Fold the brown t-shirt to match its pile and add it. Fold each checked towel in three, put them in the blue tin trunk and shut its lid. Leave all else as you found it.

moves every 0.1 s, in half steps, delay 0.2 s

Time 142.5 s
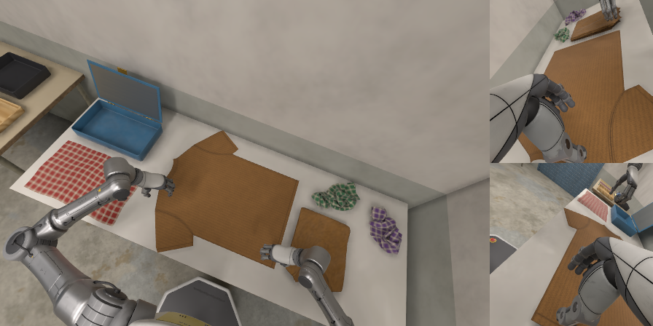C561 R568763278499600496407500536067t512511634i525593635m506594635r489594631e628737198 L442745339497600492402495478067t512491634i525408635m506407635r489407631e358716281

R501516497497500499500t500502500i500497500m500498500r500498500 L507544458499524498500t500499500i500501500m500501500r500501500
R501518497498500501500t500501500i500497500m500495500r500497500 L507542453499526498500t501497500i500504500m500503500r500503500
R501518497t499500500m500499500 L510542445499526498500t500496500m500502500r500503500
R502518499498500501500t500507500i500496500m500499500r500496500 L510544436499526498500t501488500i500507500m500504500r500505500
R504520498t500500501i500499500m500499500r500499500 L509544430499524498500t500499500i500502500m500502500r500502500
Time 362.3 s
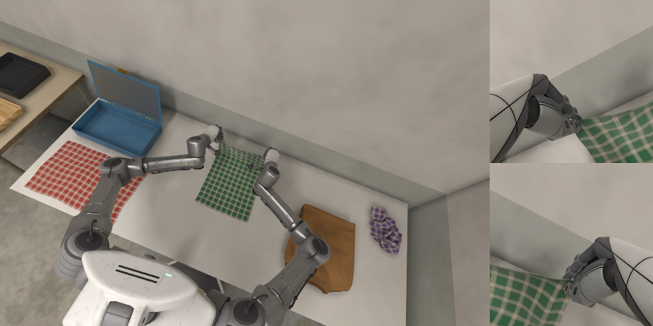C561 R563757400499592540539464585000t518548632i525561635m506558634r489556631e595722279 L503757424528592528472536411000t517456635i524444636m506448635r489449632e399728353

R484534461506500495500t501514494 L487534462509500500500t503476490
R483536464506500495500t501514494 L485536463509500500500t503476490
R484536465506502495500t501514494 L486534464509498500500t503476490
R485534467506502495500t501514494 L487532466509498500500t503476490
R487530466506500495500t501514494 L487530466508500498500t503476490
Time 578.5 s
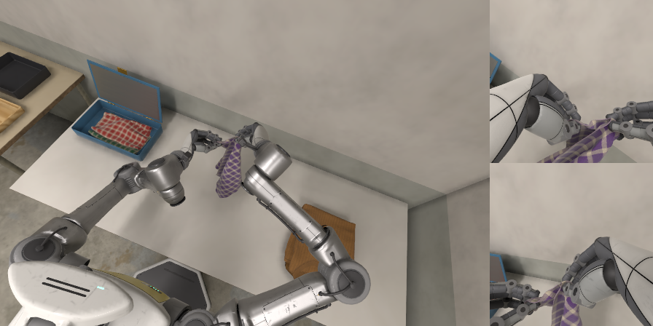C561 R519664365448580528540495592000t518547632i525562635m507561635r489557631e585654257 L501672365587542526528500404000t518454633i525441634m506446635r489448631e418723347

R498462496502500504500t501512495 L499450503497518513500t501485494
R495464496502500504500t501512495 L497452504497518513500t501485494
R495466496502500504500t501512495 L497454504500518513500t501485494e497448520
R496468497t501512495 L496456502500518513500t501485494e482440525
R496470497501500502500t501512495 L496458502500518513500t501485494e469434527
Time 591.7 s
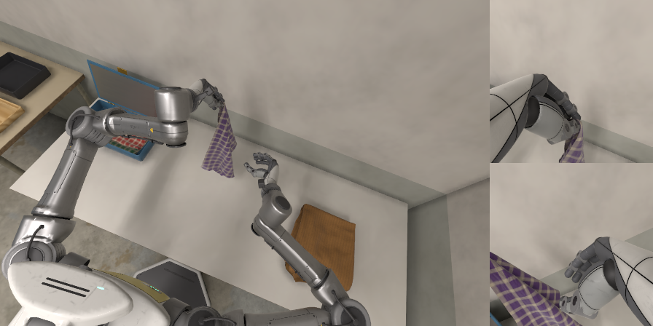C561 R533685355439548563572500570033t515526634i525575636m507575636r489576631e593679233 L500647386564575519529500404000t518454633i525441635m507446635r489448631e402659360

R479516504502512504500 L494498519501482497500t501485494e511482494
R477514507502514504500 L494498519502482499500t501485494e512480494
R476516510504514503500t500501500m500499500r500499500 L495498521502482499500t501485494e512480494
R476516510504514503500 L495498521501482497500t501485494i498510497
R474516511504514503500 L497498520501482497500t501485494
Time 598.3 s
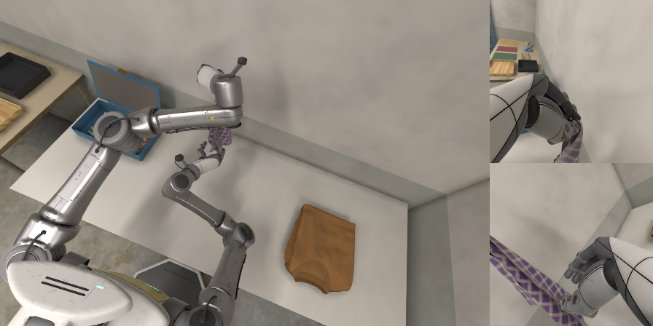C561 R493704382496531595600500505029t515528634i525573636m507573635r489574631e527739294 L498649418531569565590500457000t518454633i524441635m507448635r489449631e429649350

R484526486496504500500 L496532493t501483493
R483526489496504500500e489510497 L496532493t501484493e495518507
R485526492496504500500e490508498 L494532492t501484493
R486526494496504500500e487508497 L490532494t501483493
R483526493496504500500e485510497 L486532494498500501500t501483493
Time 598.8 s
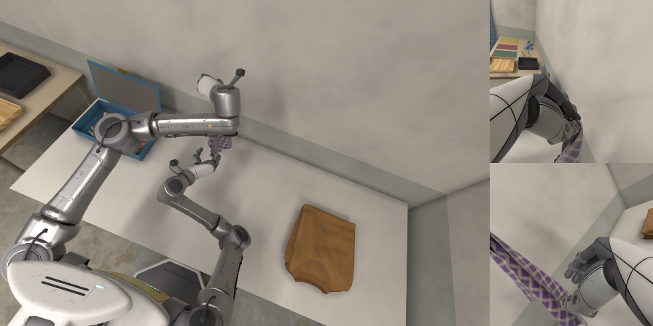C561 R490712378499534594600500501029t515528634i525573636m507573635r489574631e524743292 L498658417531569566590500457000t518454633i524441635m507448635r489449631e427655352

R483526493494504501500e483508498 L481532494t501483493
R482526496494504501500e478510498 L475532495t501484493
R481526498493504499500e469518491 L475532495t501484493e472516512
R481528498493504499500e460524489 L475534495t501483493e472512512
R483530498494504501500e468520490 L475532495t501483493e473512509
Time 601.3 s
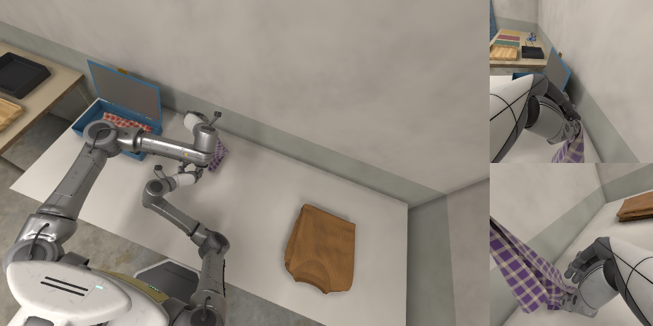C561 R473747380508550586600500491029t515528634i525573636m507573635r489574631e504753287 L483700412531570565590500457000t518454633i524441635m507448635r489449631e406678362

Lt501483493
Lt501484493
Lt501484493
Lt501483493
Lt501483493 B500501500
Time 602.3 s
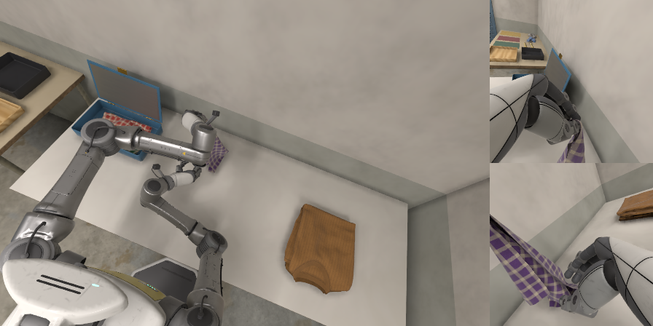C561 R468747381507550586600500492029t515528634i525573636m507573635r489574631e500753288 L479700413530570565590501457000t518454633i524441635m507448635r489449631e402677363

Lt501483493 B500556499
Lt501484493 B500550499
Lt501484493 B500538499
R506498495501500502500 Lt501483493 B500524500
Lt501483493
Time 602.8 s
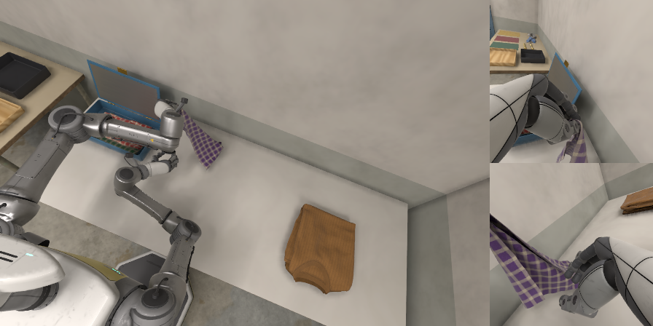C561 R441747392508550586600499491029t515528634i525573636m507573635r489574631e475753298 L452700424531569565590500457000t518454633i524441635m507448635r489449631e377677373

Lt501483493
Lt501484493
Lt501484493
Lt501483493
Lt501483493
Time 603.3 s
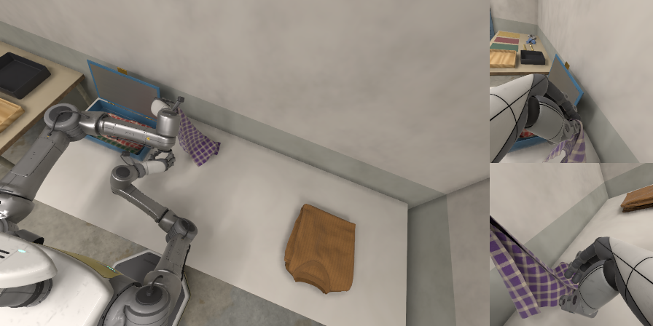C561 R439747393508550586600500491029t515528634i525573636m507573635r489574631e469753300 L450700425531570565590500457000t518454633i524441635m507448635r489449631e372677375

Lt501483493
Lt501484493
Lt501484493
Lt501483493
Lt501483493
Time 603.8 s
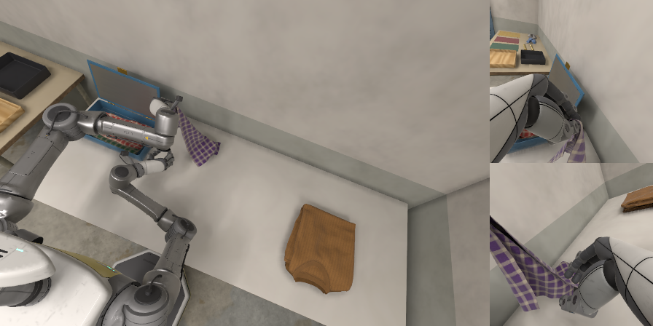C561 R438747393508550586600500491029t515528634i525573636m507573635r489574631e469753300 L449700426531570565590500457000t518454633i524441635m507448635r489449631e371677376

Lt501483493
Lt501484493
Lt501484493
Lt501483493
Lt501483493
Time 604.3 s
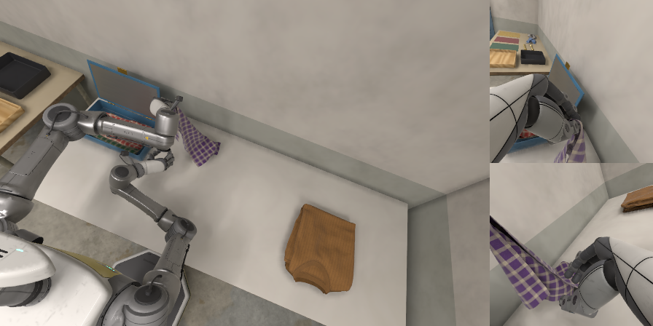C561 R438747393508550586600500491029t515528634i525573636m507573635r489574631e469753300 L449700425531570565590500457000t518454633i524441635m507448635r489449631e371677376

Lt501483493
Lt501484493
Lt501484493
Lt501483493
Lt501483493
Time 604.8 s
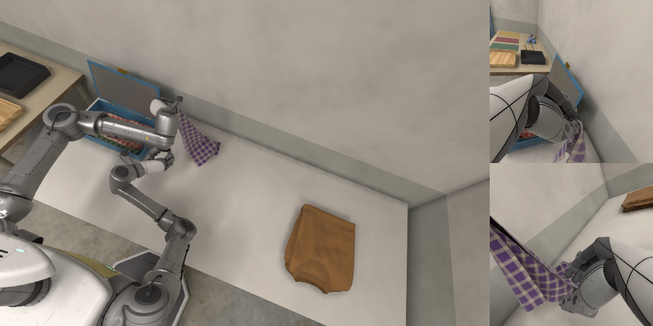C561 R438747393508550586600500491029t515528634i525573636m507573635r489574631e469753300 L449700425531570565590500457000t518454633i524441635m507448635r489449631e371677376

Lt501483493
Lt501484493
Lt501484493
Lt501483493
Lt501483493
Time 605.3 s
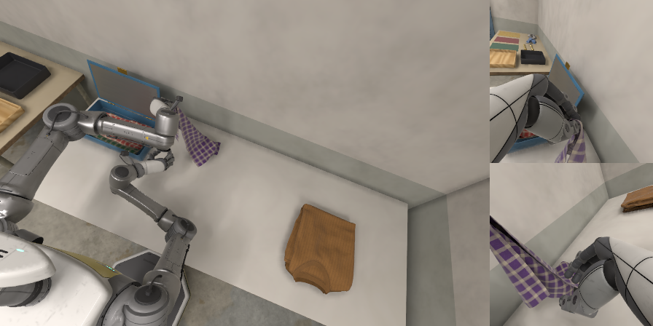C561 R438747393508550586600500491029t515528634i525573636m507573635r489574631e469753300 L449700425531570565590500457000t518454633i524441635m507448635r489449631e371677376

Lt501483493
Lt501484493
Lt501484493
Lt501483493
Lt501483493
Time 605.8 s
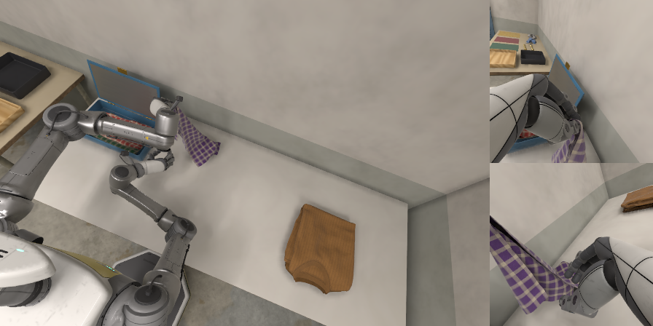C561 R438747393508550586600500491029t515528634i525573636m507573635r489574631e469753300 L449700425531570565590500457000t518454633i524441635m507448635r489449631e371677376

Lt501483493
Lt501484493
Lt501484493
Lt501483493
Lt501483493
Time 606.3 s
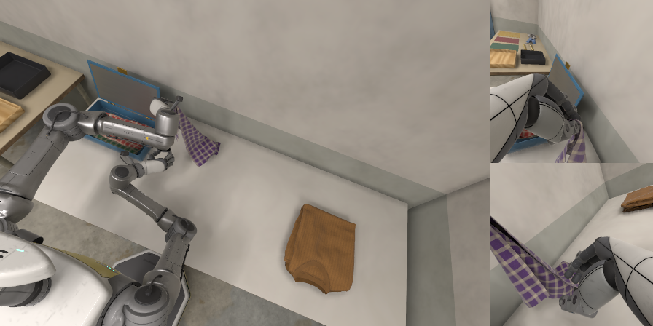C561 R438747393508550586600500491029t515528634i525573636m507573635r489574631e469753300 L449700425531570565590500457000t518454633i524441635m507448635r489449631e371677376

Lt501483493
Lt501484493
Lt501484493
Lt501483493
Lt501483493
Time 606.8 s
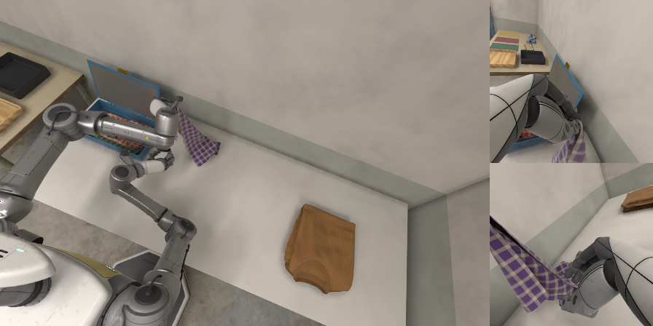C561 R438747393508550586600500491029t515528634i525573636m507573635r489574631e469753300 L449700425531570565590500457000t518454633i524441635m507448635r489449631e371677376

Lt501483493
Lt501484493
Lt501484493
Lt501483493
Lt501483493
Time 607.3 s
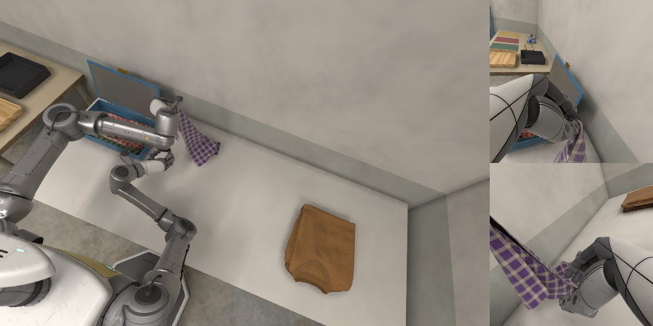C561 R438747393508550586600500491029t515528634i525573636m507573635r489574631e469753300 L449700425531570565590500457000t518454633i524441635m507448635r489449631e371677376

Lt501483493
Lt501484493
Lt501484493
Lt501483493
Lt501483493
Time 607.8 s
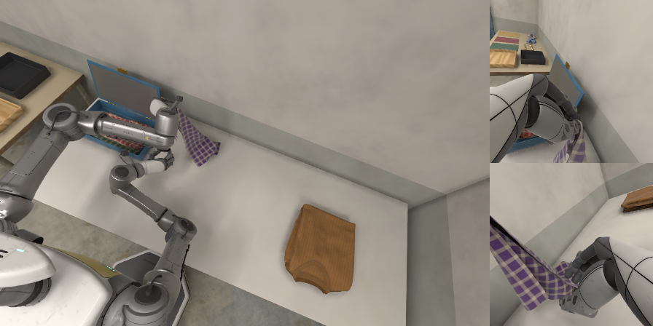C561 R438747393508550586600500491029t515528634i525573636m507573635r489574631e469753300 L449700425531570565590500457000t518454633i524441635m507448635r489449631e371677376

Lt501483493
Lt501484493
Lt501484493
Lt501483493
R507508510500496500500e503506494 Lt501483493
R517520525500488500500e508512485 Lt501483493
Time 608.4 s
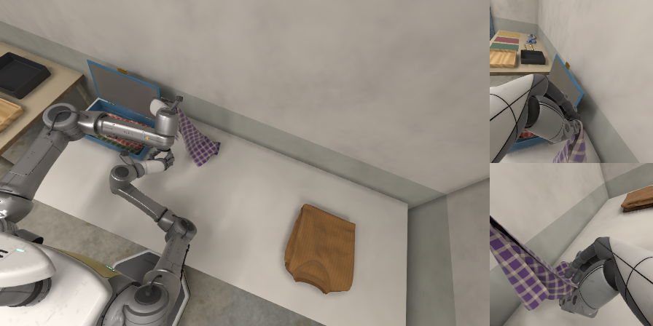C561 R438747393508550586600500491029t515528634i525573636m507573635r489574631e469753300 L449700425531570565590500457000t518454633i524441635m507448635r489449631e371677376

R525526532500486500500e519510485 Lt501484493
R526526534500484500500 Lt501484493
R526526534500484500500 Lt501483493
R525526535503484501500 Lt501483493
R525526535503484501500 Lt501483493
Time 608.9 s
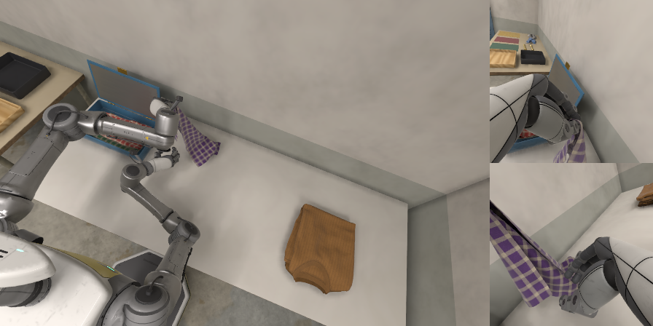C561 R442753401498551586600500502029t515528634i525573636m507573635r489574631e472755298 L449700425531570565590500457000t518454633i524441635m507448635r489449631e371677376

R525526535500484500500 Lt501484493
R525526535500484500500e534488505 Lt501484493
R525526535500486500500e534486505 Lt501483493
R518516522500490500500 Lt501483493
Lt501483493
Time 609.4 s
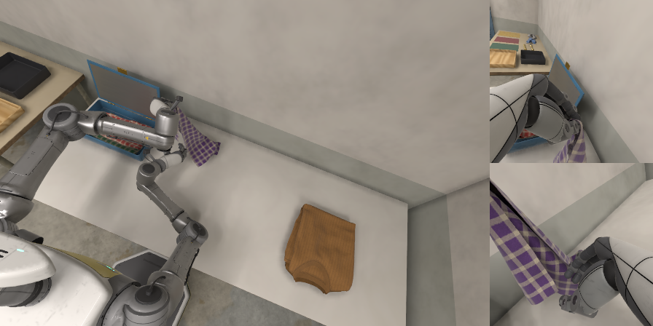C561 R448760410488550586599500514029t515528634i525573636m507573635r489574631e481754297 L449700425531569565590500457000t518454633i524441635m507448635r489449631e371677376

Lt501484493
Lt501484493
Lt501483493
Lt501483493
Lt501483493
Lt501484493
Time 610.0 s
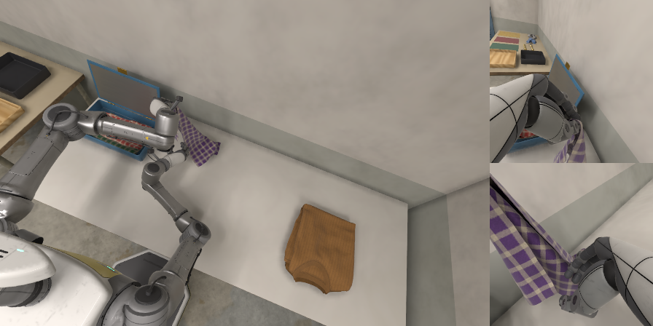C561 R450763413484550585598500519029t515528634i525573636m507573635r489574631e484753297 L449700425531569565590500457000t518454633i524441635m507448635r489449631e371677376

Lt501484493
Lt501483493
Lt501483493
Lt501483493
R497498508 Lt501484493
R493498526 Lt501484493
R490498537 Lt501483493
R492498536 Lt501483493
R491498530 Lt501483493
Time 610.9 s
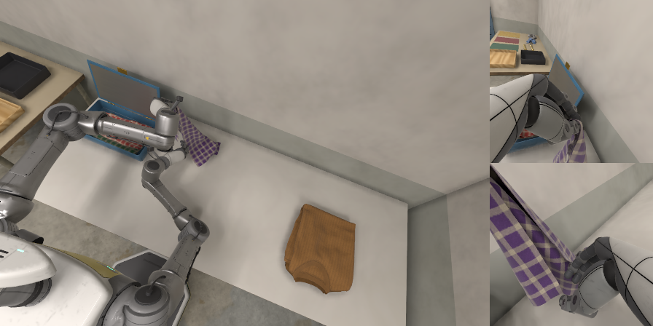C561 R449763417484550585598500519029t515528634i525573636m507573635r489574631e482752299 L449700425531569565590500457000t518454633i524441635m507448635r489449631e371677376

R494498523 Lt501484493
R495498516 Lt501484493
R498498510 Lt501483493
R500498504 Lt501483493
R500498500 Lt501483493
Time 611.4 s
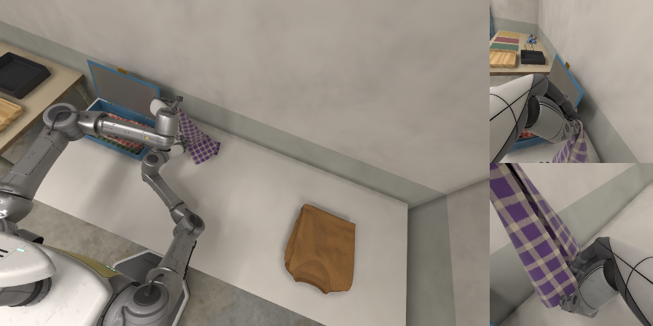C561 R447763424484550585598500519029t515528634i525573636m507573635r489574631e477748304 L449700425531570565590500457000t518454633i524441635m507448635r489449631e371677376

Lt501484493
Rt500501500i500497500m500498500r500498500 Lt501484493
Rt501505500i500494500m500495500r500495500 Lt501483493
Ri500494500m500495500r500495500 Lt501483493
Rt501504500i500494500m500494500r500495500 Lt501483493
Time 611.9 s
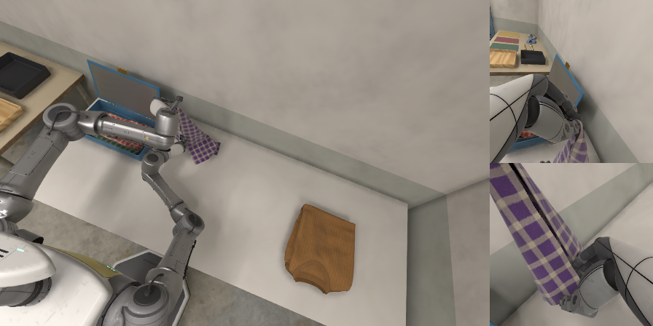C561 R447763425484550585598500519027t515529634i525572636m507572636r489573631e476748305 L449700425531570565590500457000t518454633i524441635m507448635r489449631e371677376

Rt501504500i500494500m500494500r500495500 Lt501484493
Ri500494500m500494500r500495500 Lt501484493
Rt501504500i500493499m500494499r500495500 Lt501483493
Rt501504500i500493499m500494499r500495500 Lt501483493
Rt501504500i500494500m500495500r500495500 Lt501483493
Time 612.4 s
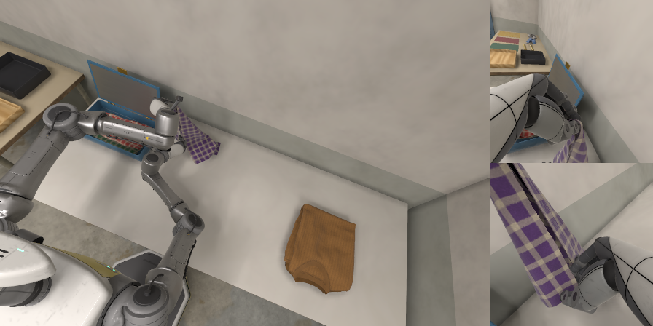C561 R447763425484550585598500519011t516535634i525562636m507563636r489564631e476748305 L449700425531570565590500457000t518454633i524441635m507448635r489449631e371677376

Rt501504500i500496500m500496500r500495500 Lt501484493
Rt501504500i500495499m500496500r500495500 Lt501484493
Rt501504500i500495499m500495500r500494500 Lt501483493
Rt501505500m500495500r500494500 Lt501483493
Rt501506500m500495500 Lt501483493
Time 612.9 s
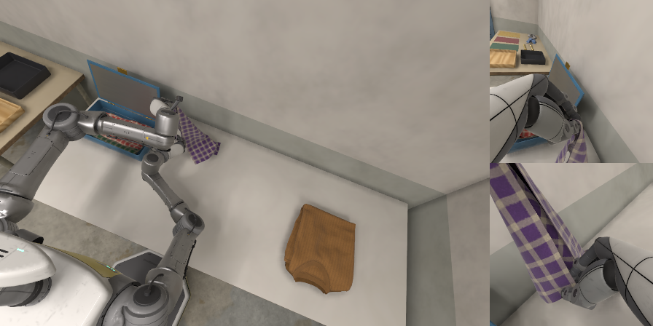C561 R447763425484550585598500519000t517540635i525555636m507556635r489556632e476748305 L449700425531570565590500457000t518454633i524441635m507448635r489449631e371677376

Rt501507498m499497499 Lt501484493
Rt502516495i497491497m499494497 Lt501484493
Rt503523491i496487494m499491495 Lt501483493
Rt503525490i496486494m499490495 Lt501483493
Rt503525490 Lt501483493
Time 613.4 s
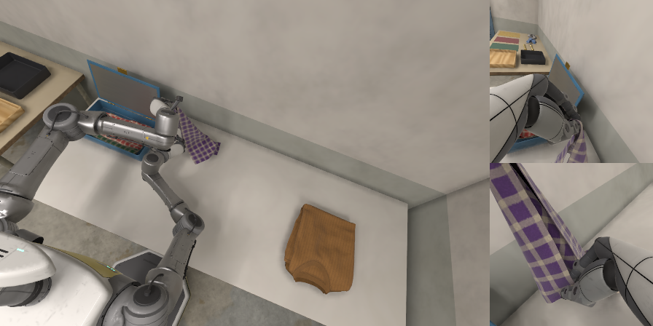C561 R447763425484550585598500519000t517540635i525553636m507554637r489551632e476748305 L449700425531570565590500457000t518454633i524441635m507448635r489449631e371677376

Rt503524491m499490495 Lt501484493
Rt503524491 Lt501484493
Rt503524491 Lt501483493
Rt503524491 Lt501483493
Rt503524491 Lt501483493
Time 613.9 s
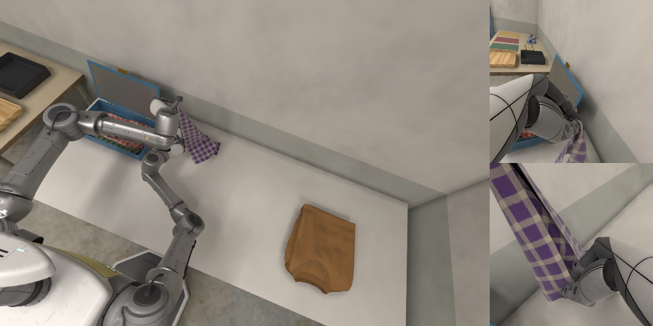C561 R447763425484550585598500519000t517541635i526553635m507555637r489551632e476748305 L449700425531570565590500457000t518454633i524441635m507448635r489449631e371677376

Rt503524491 Lt501484493
Rt503524491 Lt501484493
Rt503524491 Lt501483493
Rt503524491 Lt501483493
Rt503524491 Lt501483493
Rt503524491 Lt501484493
R499492485500498500500t503524491 L498496496500502500500t501484493
R498484465496494500500t503524491e526506489 L496496497497504499500t501483493
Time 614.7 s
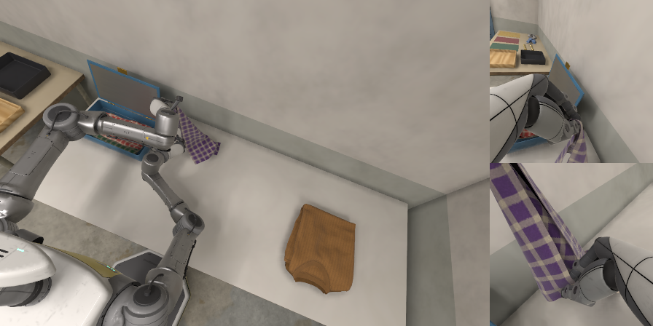C561 R447763425484550585598500519000t517542635i526553635m507555637r489551632e476748305 L449700425531570565590500457000t518454633i524441635m507448635r489449631e371677376

R501480454493492499500t503523491 L495494494496506500500t501483493
R502476452492490497500t503523491 L494492492496506502500t501483493
R506474454492490497500t503523491 L492492493495506503500t501484493
R507472456492490497500t503524491 L492492493496506505500t501484493
R510472459492488497500t503523491 L489490492497506506500t501483493
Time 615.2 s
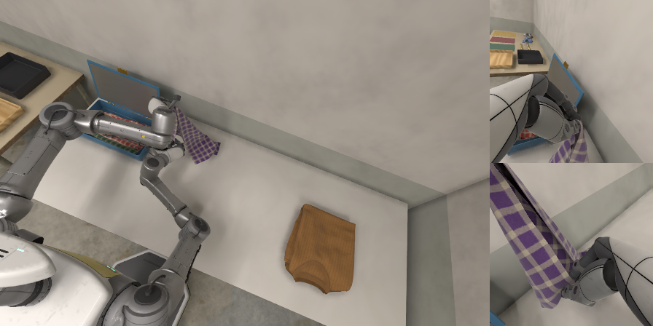C561 R447759415479555581597500525000t517542635i526553635m507555637r489551632e483750301 L448699425533571562588499453000t518454633i524441635m507448635r489449631e369677376

R516468458492486497500t503523491e546496485 L488488490496504509500t501483493
R521464458492486497500t503523491e551492485 L486484487495506512500t501483493
R526462459492486497500t503523491e551490485 L485482485497506515500t501484493e491470500
R531458459492484497500t503523491e554486483 L481482485495508516500t501484493e488458499
R534456457491482496500t503523491e557482484 L479482482496508518500t501483493e487454497
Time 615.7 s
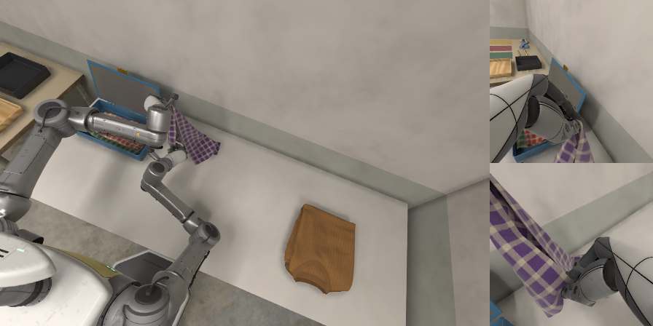C561 R451751404472561574593500536000t517542635i526553635m507555637r489551632e493751296 L445697423531576557585504448000t518454633i524441635m507448635r489449631e366674376

R534454457491482496500t503523491e557480484 L478480480496508518500t501483493e487454496
R533454458491482496500t503523491e555476485 L480478479495508516500t501483493e488454495
R533452460493484495500t503523491e554472488 L480478479495508516500t501484493e487456493
R532452461493484495500t503523491e553468489 L481480476494508514500t501484493e487460493
R528450463493484495500t503523491 L482482473495506512500t501483493e486466494
